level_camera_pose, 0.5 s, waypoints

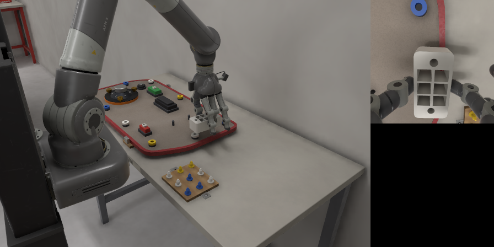R 63 552 1041, 1 100 -2, 51 -3 -86, 47, tips 0 -36 175, 30 95 176, 0 34 178, -30 94 176. Base. Camera 1516, -1 48 87, 100 2 0
R516638510501600498551497414047t500500500i500500500m500500500r500500500 B500500500

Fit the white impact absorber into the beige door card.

R498637532502600498558497419032t500529490m500456482
